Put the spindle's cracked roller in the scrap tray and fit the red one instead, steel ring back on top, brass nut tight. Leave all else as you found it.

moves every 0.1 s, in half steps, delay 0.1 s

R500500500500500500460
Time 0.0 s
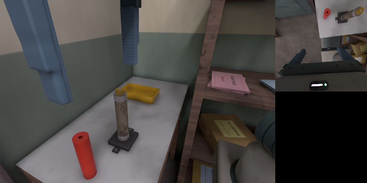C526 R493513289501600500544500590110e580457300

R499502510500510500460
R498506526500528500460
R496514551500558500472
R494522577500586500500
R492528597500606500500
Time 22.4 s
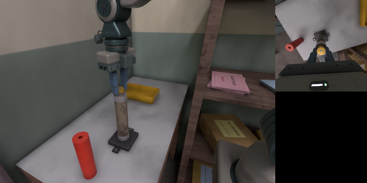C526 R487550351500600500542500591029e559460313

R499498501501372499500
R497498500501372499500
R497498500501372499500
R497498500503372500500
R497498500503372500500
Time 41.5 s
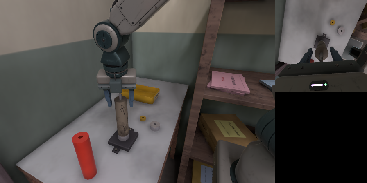C526 R487564352501598518600499499039e553461307

hold
hold
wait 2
R500486500
R500468500
R500436500
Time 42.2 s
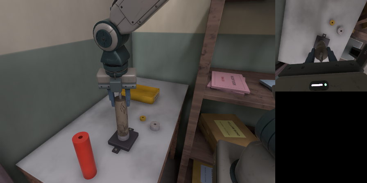C526 R487562352501598518600499499039e554461307

R500410500
R499390499
R499382499
R499380499
R499380499
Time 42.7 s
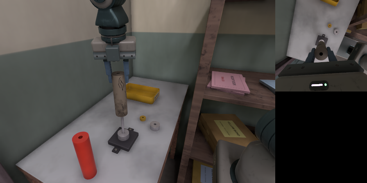C526 R487536352501598518600499499039e564459306

R500380500
R500380503
R502386513
R504396528500502500500
R508424559
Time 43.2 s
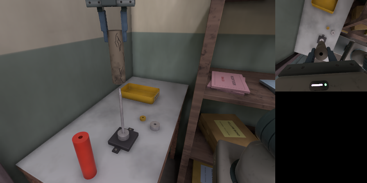C526 R487507354501598517600500499039e565458306

R513454589
R517492606
R518518610
R517538606
R515546604
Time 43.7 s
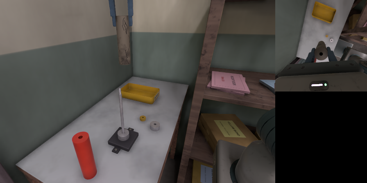C526 R491505379501599517600500498039e556461313

R515554601503502500500e459518533
R516558597
R516562594
R517564593
R516568591
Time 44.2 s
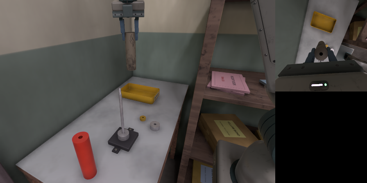C526 R495520404501598518600500497039e546466323

R513568589
R514570587500502500500
R513574586
R513578583
R514578579
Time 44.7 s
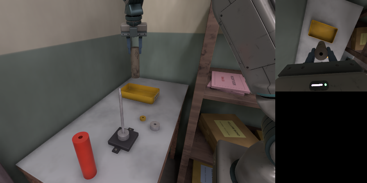C526 R498539426501598517600500496039e538476338

R512576572
R511572562
R506556541
R505538521
R502516507
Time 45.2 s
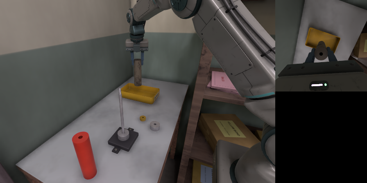C526 R500555439501598518600500496039e535485349

hold
hold
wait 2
R503506500
R506518503
R507540507
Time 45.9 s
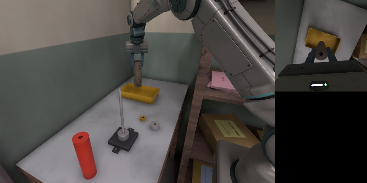C526 R500557440501598518600500496039e534485350

R507556510
R506558505
R504550501
R501540499
R500534500
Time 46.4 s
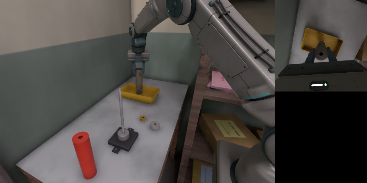C526 R502570441501598518600500496039e533488352

R500518500
R501506499
hold
hold
R500500500499500499500
R501500499499500499523
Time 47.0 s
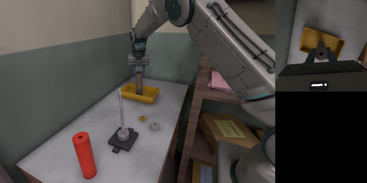C526 R502573441500598518600500496039e533489353

hold
hold
R500498500
R500496500
R500486500
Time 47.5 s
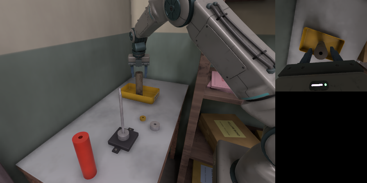C526 R502573441501598518600500496062e532489353

R500472500
R499454499
R495446490500496500500
R487450464499486499500
R479462434497476500500
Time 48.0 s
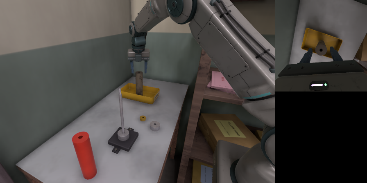C526 R502563440501598518600500498062e534485349

R468472408496470499500
R466478395496466499500
R465484388496464499500
R463486387494464500500
R463490387494464497500
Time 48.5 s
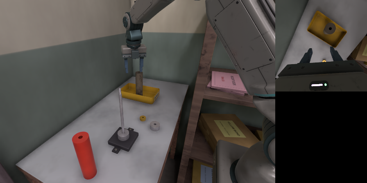C526 R494557415497599514597500526062e540473334

R463492387494464497500
R465494385494464497500
R463494387494464497500
R463496387496462496500
R463498387496464496500
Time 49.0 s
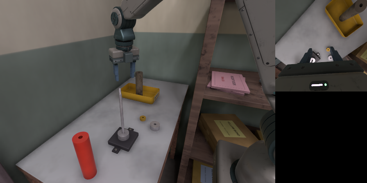C526 R485555386495600509583499555062e546466322

R465498385494464497500
R463500387494464497500
R466502387497464497500
R466502387497464497500
R466504387496464496500
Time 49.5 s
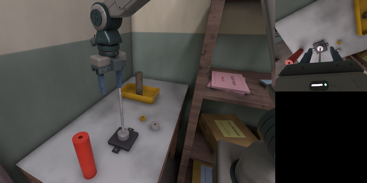C526 R477555360496600504564499577062e548464315

R465504388496464496500
R465508388497464494500
R465512388498464496500
R468518394498464496500
R471520405497468497500
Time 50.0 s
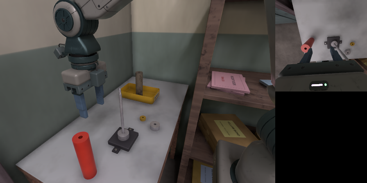C526 R467558329499600501534499594062e545464308

R481522433497476497500
R489522462499486499500
R495514485
R498506496500498500500
hold
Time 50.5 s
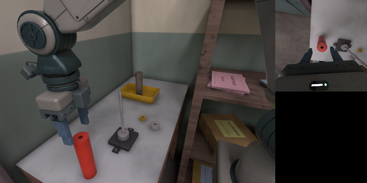C526 R464562317501600500519500598062e542466306

hold
hold
R502514504e494502495
R503534506
R502552504
R502558504
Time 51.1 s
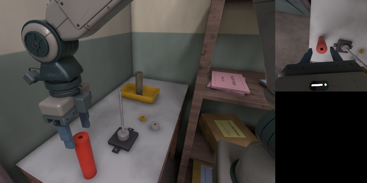C526 R464568317501600500519500598062e539467306

R503544503
R501522501
R500506500
hold
hold
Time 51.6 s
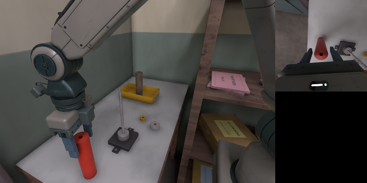C526 R464574318501600500519500598062e537468306

R500498500500500500464
hold
hold
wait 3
R500488500
R501470501
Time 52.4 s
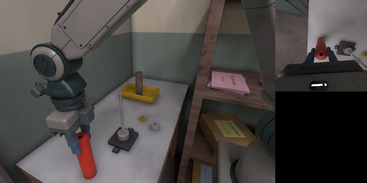C526 R464574318501600500519500598041e537468306

R504440507500504500500
R508416512499510501500
R515400522500514500500
R521394528501516501500
R524394533501518501500
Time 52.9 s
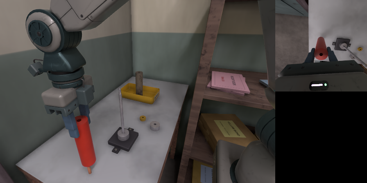C526 R466556321501600500526500597041e547464306

R525394537500518500500
R527396541500518500500
R528400543500516500500
R531402546500516500500
R533406550500516500500
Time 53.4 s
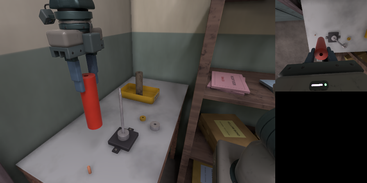C526 R473530331500600500540500592041e557460307

R534416551500516500500
R536428552500514500500
R530452544500512500500
R521476530
R509492514
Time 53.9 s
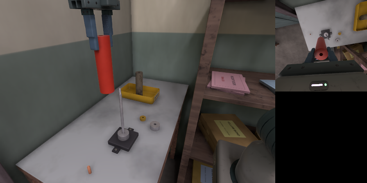C526 R481513343500600500551500586041e561459308

hold
hold
hold
R510500512
R521502525503502500500
R528512534
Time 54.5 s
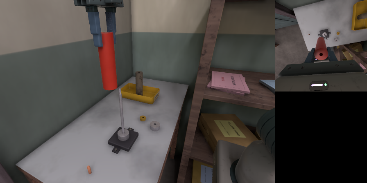C526 R483513345500600500551500586041e562459308

R528520532501500499500
R518526519
R507524510
R501514501
R500504500
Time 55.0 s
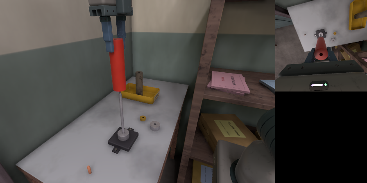C526 R487519350501600501551499586041e564459309

hold
hold
R500512500
R500530500
R500560500
R500584500
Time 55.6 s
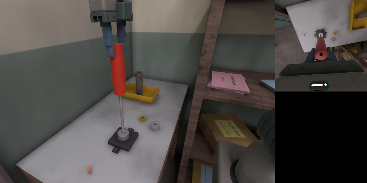C526 R487523350501600501551499586041e563459309

R500604500
R500610500
R501614499
R501614499
R500596497
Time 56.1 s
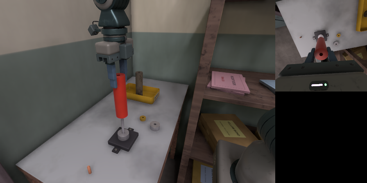C526 R487550351501600501552499586040e557460311

R500574497
R500552497
R500534497
R500518497
hold
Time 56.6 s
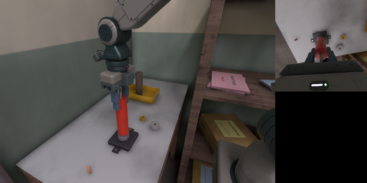C526 R487565351500600501552499586040e553462312

hold
R501502499
R500502500501500499523
hold
R500500500
hold
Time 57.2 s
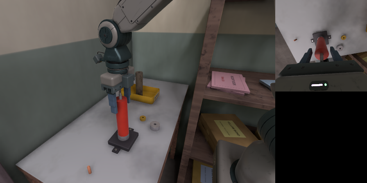C526 R487565351501600501552499586062e552462312

R501496501
R500486500
R500468500
R500440500
R501416501500498500500
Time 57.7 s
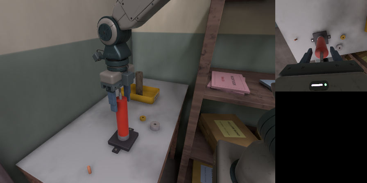C526 R487562351501600501552498586062e554462312

R509400505500496500500
R519402509500494500500
R539434520500492500500
R556478531499492499500
R568528539499492499500
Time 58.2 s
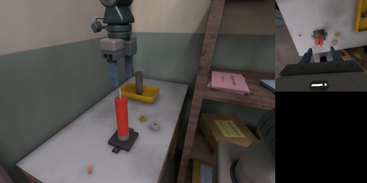C526 R491541353500600502548498588062e564459309

R569564540500492500500
R566586537500490500500
R562594533500490500500
R553598528500490500500
R548600525500492500500
